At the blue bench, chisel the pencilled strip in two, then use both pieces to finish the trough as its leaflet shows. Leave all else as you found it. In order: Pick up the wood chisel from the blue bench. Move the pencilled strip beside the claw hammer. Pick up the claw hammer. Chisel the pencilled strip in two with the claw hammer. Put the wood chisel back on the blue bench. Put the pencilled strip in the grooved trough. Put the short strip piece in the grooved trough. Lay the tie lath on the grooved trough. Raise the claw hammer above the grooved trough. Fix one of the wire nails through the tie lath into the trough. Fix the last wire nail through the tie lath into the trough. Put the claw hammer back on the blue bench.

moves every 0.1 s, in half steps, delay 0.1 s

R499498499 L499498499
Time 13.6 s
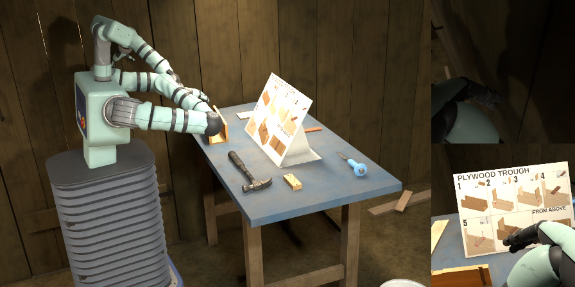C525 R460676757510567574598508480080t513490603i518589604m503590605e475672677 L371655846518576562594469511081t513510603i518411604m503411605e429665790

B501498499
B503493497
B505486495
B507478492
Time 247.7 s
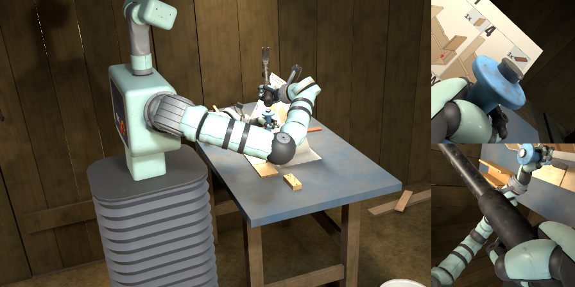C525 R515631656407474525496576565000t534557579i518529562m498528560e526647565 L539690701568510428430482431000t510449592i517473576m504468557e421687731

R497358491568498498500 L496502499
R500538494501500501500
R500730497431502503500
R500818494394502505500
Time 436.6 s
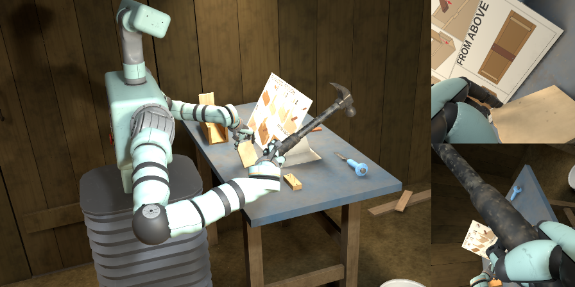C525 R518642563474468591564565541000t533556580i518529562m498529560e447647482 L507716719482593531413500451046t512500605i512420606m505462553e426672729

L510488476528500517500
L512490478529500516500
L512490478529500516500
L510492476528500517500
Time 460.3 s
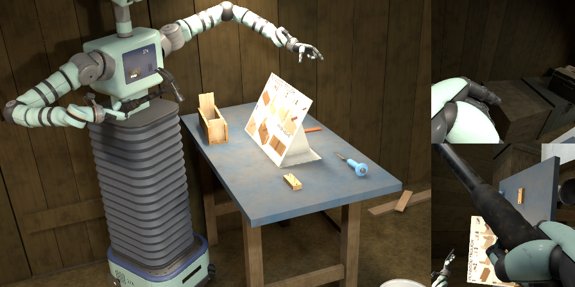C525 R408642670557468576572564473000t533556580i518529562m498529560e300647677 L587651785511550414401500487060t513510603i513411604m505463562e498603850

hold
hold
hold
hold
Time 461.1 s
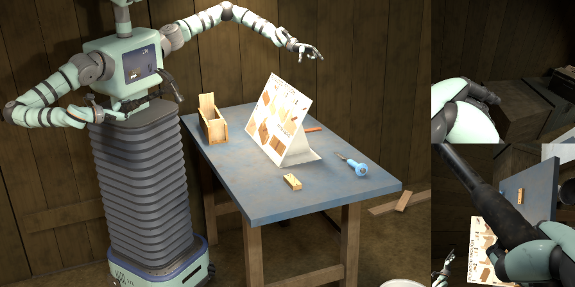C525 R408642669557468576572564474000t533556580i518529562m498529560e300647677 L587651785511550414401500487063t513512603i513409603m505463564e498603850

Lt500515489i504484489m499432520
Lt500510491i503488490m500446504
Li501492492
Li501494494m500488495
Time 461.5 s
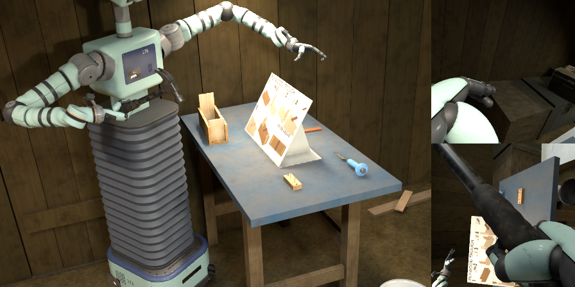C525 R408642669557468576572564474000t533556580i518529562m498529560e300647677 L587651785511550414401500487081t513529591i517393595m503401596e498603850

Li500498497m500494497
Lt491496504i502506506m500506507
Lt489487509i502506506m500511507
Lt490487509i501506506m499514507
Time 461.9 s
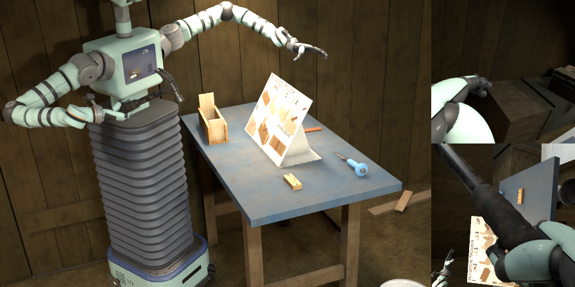C525 R408642669557468576572564474000t533556580i518529562m498529560e300647677 L587651785511550414401500487081t511530590i518390591m503391593e498603850

Lt495489506i500506505m499514506
Lm499518503
Lm500518502
Lm501518500
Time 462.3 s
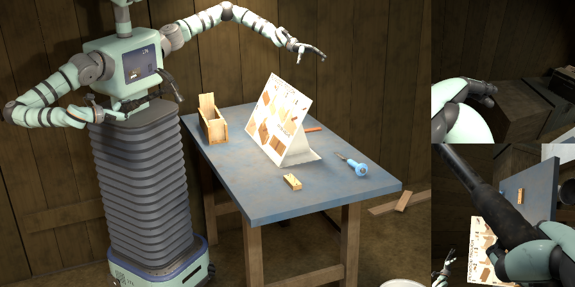C525 R408642669557468576572564474000t533556580i518529562m498529560e300647677 L587651785511550414401500487081t501516599i519398598m502410602e498603850

Lm501517499
Lm501517497
Lm500516496
Lm500515494
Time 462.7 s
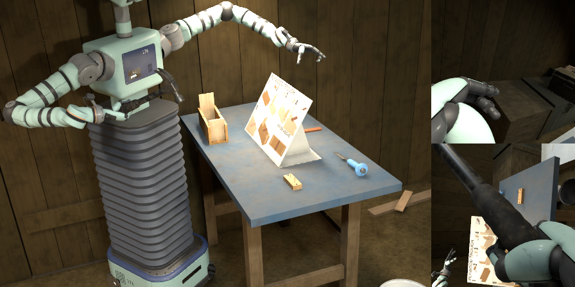C525 R408642669557468576572564474000t533556580i518529562m498529560e300647677 L587651785511550414401500487081t501516600i519400599m503433601e498603850

Lm500515493
Lm501514492
Lm500498504
Lm500485507
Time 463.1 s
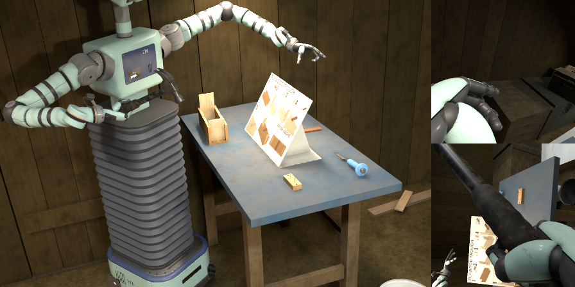C525 R408642669557468576572564474000t533556580i518529562m498529560e300647677 L587651785511550414401500487077t501515600i519400599m504452593e498603850

Lm500485507
Lm500484505
Lm500483503
Lm500483502
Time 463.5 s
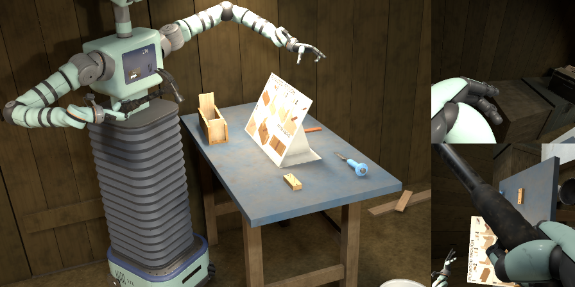C525 R408642669557468576572564474000t533556580i518529562m498529560e300647677 L587651785511550414401500487081t501516600i519400599m504437601e498603850

Lm500482500
Lm500482499
Lm500483498
Lm500487498
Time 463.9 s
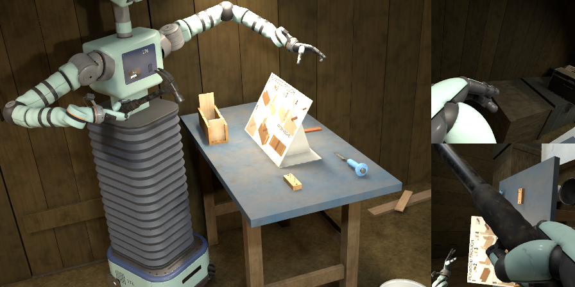C525 R408642669557468576572564474000t533556580i518529562m498529560e300647677 L587651785511550414401500487081t501516600i519400599m504414603e498603850

Lm500490499
Lm500493499
Lm500494499
R499498501 L499500501m500494499
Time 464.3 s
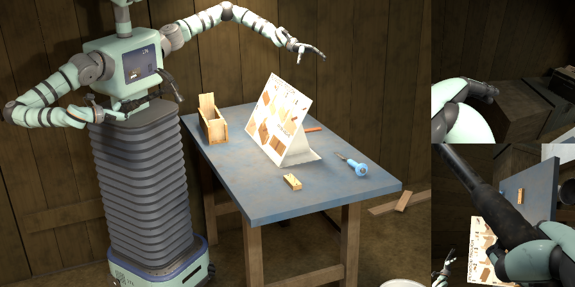C525 R408642669557468576572564474000t533556580i518529562m498529560e300647677 L587651785511550414401500487081t501516600i519400599m504399601e498603850

R499508501e507534504 L499512501m500494499e501514499
R500522503e511564509 L499526501m500495499e503528500
R500536503496500496500e514580512 L499542501m500495499e503542500
R500544503e514580512 L499546501500500500500m500496499e504546501
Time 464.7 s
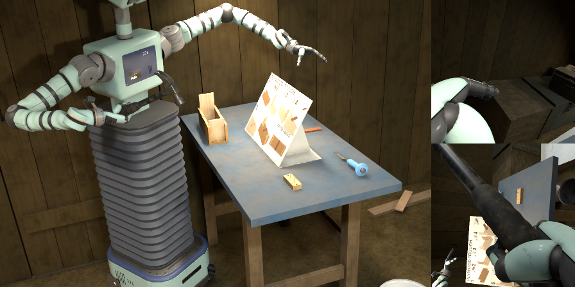C525 R408645669557468576572564474000t533556580i518529562m498529560e301653678 L587655785511550414401500487081t501516600i519400599m504392600e498606850

R500542503e513574510 L499544501e504546501
R499534501e511566506 L499538501e503542503
R497532503e511564506 L497536503500500500500e503542503
R497534503e511564506 L497536503e503542503
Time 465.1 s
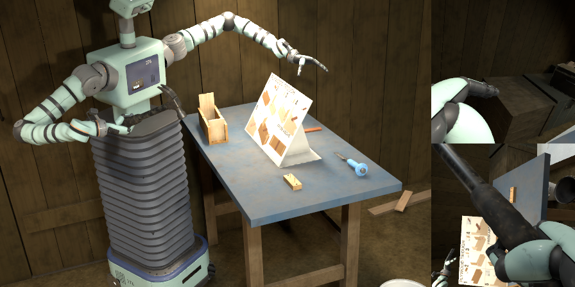C525 R409656669557468576571565474000t533556580i518529562m498529560e303668680 L588665785511550414401499487081t501516600i519400599m504388599e499616850

R499534504e513566507 L497536503e503542503
R499534504e513566507 L497536503e503542503
R497528503e514564506 L497530503e500538503
R497516503493500493500e514560503 L497516503e499530504
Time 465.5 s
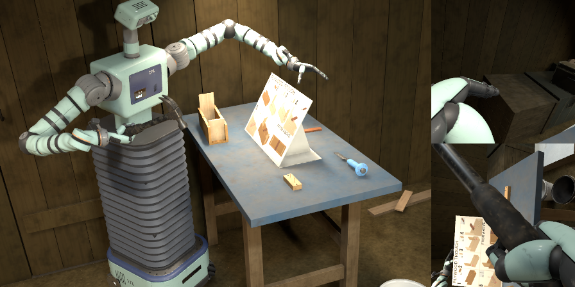C525 R409665669557468576571565474000t533556580i518529562m498529560e305681681 L588674785511551414401499487081t501516600i519400599m504388599e499625851

R496502504e513542504 L496500501499500499500
Re510520504
L496492504
hold
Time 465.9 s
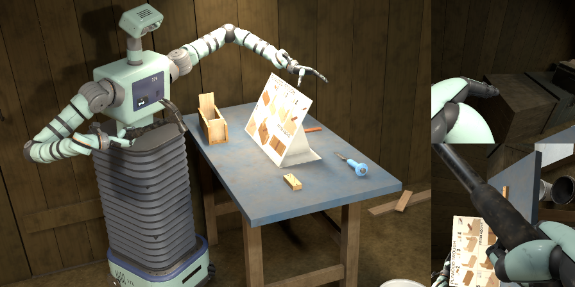C525 R409667669557468576572565473000t533556580i518529562m498529560e307689682 L587676785512550414401500487081t501516600i519400599m504388599e499629852

hold
R501496501 L507522510500498500500
L515544521499494501500
L515552527499492501500
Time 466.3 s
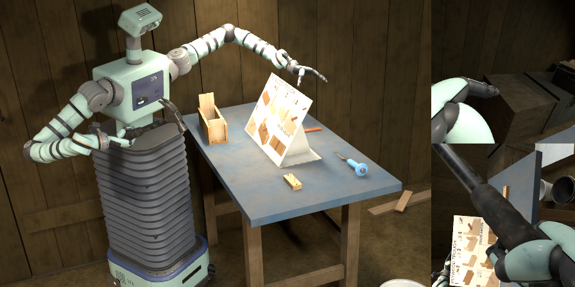C525 R408667669557468576572564473000t533556580i518529562m498529560e307688682 L588678786512550414401500486081t501516600i519400599m504388599e499630852

L512550527500492500500
L510550521500492500500
L505550514500494500500
L500554508
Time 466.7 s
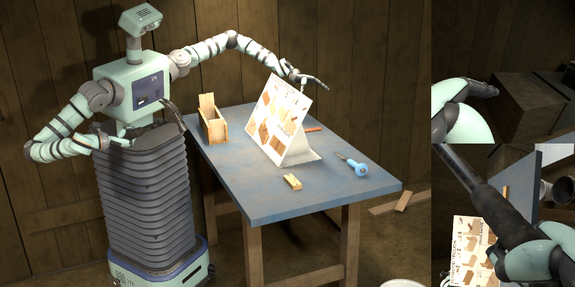C525 R409667669557468576572564473000t533556580i518529562m498529560e307688682 L591690791516550415402499481081t501516600i519400599m504388599e501638852

L496556504
L493556501
L490556498
L489554497
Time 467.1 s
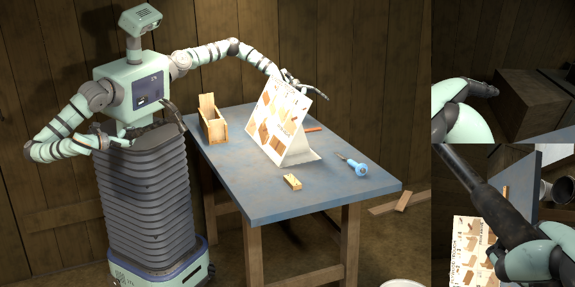C525 R409667669557468576572564473000t533556580i518529562m498529560e307688682 L591703792517550415402499480081t501516600i519400599m504388599e502647852

L490550493
L492542491
L493536490
L493536487e504530487
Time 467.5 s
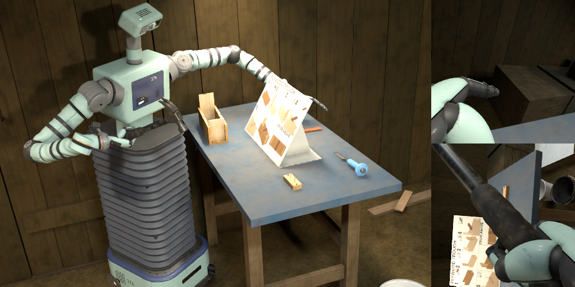C525 R409667669557468576572564473000t533556580i518529562m498529560e307688682 L589715790517550415402499480081t501516599i519400599m504388599e503656851

L493536487
L495534489
L495532489
L496518493
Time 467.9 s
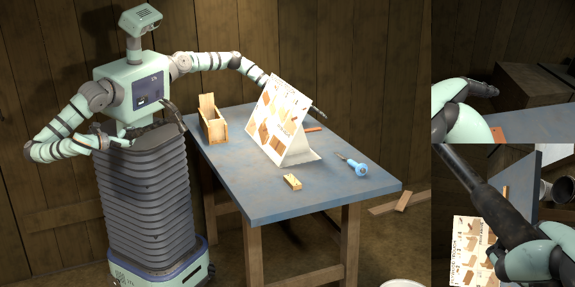C525 R409667669557468576572565473000t533556580i518529562m498529560e307689682 L588723787517550415402499480081t501516599i519400599m504388599e503663849

hold
hold
hold
L496508499
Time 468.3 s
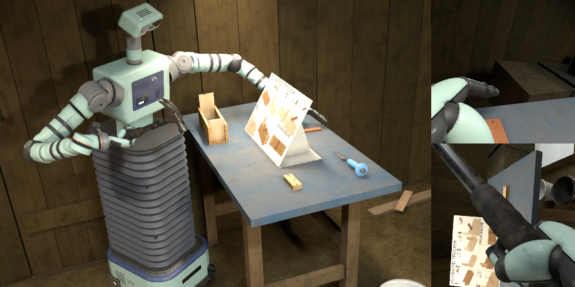C525 R408667669557468576572564473000t533556580i518529562m498529560e307689682 L588726786517550415402499480081t501516599i519400599m504388599e503665848

L497518494
L499518496
L497516497
L497512500
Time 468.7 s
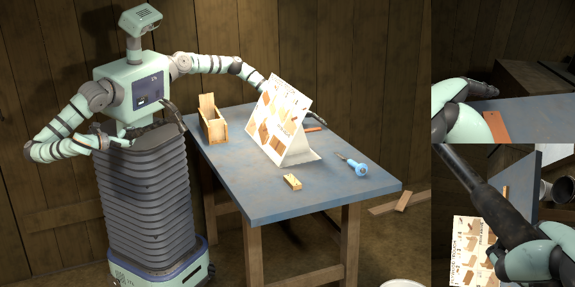C525 R409667669557468576572565473000t533556580i518529562m498529560e307689682 L588730785517550415402499480081t501516599i519400599m504388599e504668846

L499510501
hold
hold
hold
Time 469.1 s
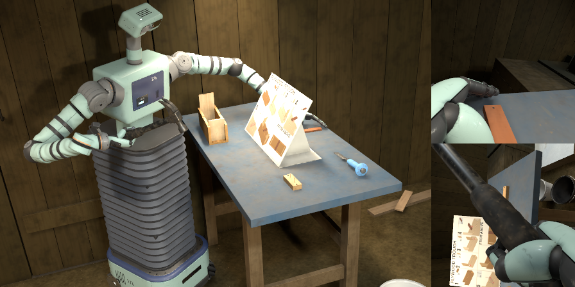C525 R409667669557468576572564473000t533556580i518529562m498529560e307689682 L588732785517550415402499480081t501516599i519400599m504388599e504670845

L496496501m500513506
Lm500519508
Lm500519507
Lm500517504
L499498501m499518502
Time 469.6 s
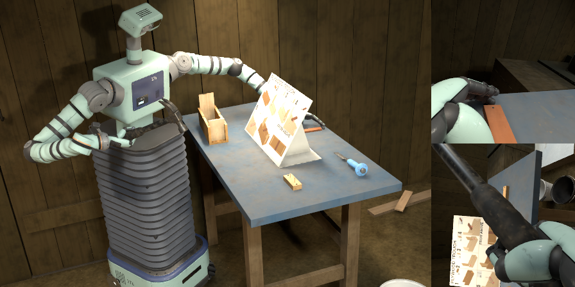C525 R408667669557468576572564473000t533556580i518529562m498529560e307689682 L588732785517550415402499480081t501516599i519400599m504404606e504670845

Lm498519501
Lm498519500
Lt499498500m497518499
Lt499493503
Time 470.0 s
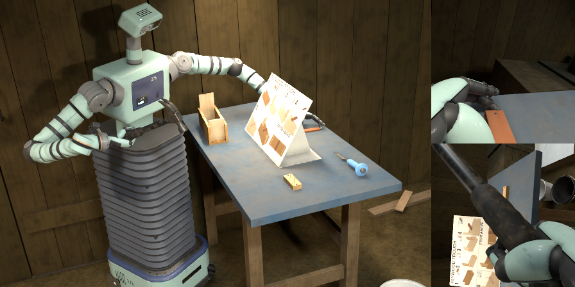C525 R408667669557468576572564473000t533556580i518529562m498529560e307689682 L588732785517550415402499480081t501518598i519400599m504419608e504670845

Lt499490504
Lt499489504
hold
Lt500501500m498504500
Lm498493501
Lm498489500
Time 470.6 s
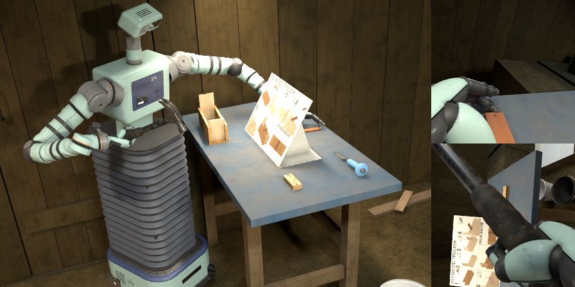C525 R408667669557468576572564474000t533556580i518529562m498529560e307689682 L588731785517550415402499480081t502518599i519400599m503421607e504670845

Lt499501499m498485498
Lt499500500m497481496
Lm497482494
Lm496490496
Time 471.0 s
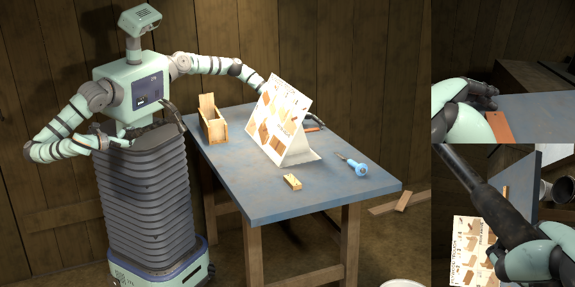C525 R408667669557468576572564474000t533556580i518529562m498529560e307689682 L588732785517550415402499480081t502519598i519400599m503408607e504670845

Lm497503499
hold
hold
L493496501500500497500m497503501
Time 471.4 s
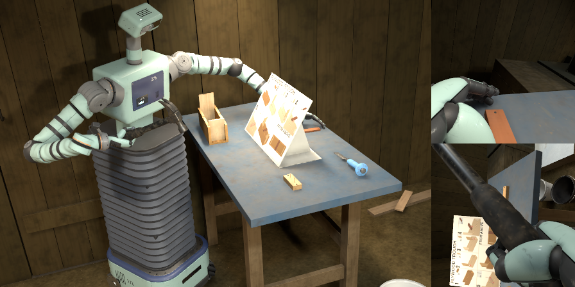C525 R408667669557468576572564473000t533556580i518529562m498529560e307689682 L588732785517550415402499480081t502518599i519400599m502401603e504670845

L490494501500500494500
L491494503500498494500
L494496503501498496500
L497498503m499500500
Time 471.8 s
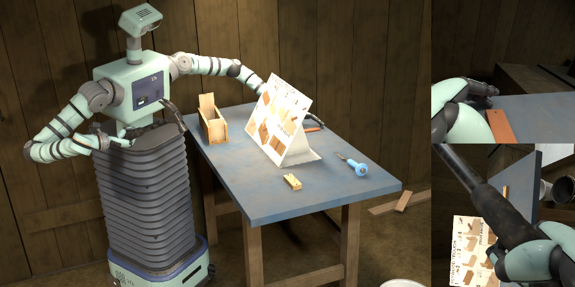C525 R409667669557468576572564474000t533556580i518529562m498529560e307689682 L587732786520550416402503479081t502518599i519400599m499403604e502671847

L500500500
hold
Lm498500499
hold
hold
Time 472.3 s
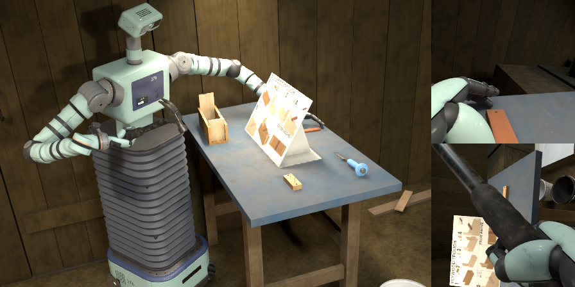C525 R408667669557468576572564473000t533556580i518529562m498529560e307689682 L587732785520550416402504479081t502518599i519400599m499403603e502672847

Lm503511501
Lm503512502
hold
Lm501505501
Lm501504500
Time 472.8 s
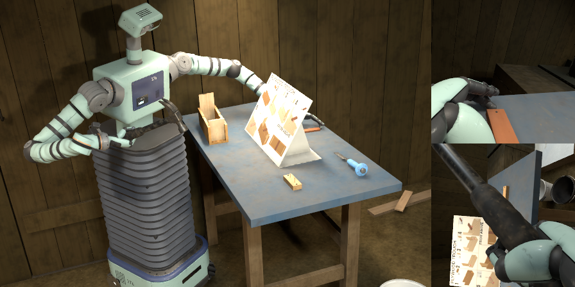C525 R409667669557468576572564473000t533556580i518529562m498529560e307689682 L587732785520550416402504479081t502519599i519400599m502414605e502672847

Lm501505500
Lm501506499
Lm501506499
Lm501506499
Lt499498501m501505500
